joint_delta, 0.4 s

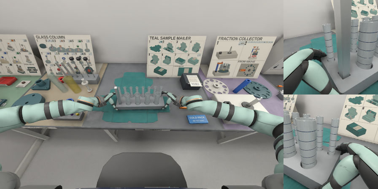R joints 43 64 -62 114 40 -30 96, 469 -124 880, -1 65 -76, 100 8 5, 81, tips 11 -10 102, 16 99 97, 2 97 102. L joints 50 69 -72 114 28 -24 109, 468 145 879, 0 -64 -77, -100 7 -6, 81, tips 11 16 101, 16 -93 100, 2 -91 105. Torso joints 268. Base. Head 0 46. Camera 126 0 1389, 62 0 -79, 0 -100 0

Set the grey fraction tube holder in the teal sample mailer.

R483481506483478501500499t505537501i500483505m501475502 L481483507482482503499500t504469505i500523504m502524501 B500500500
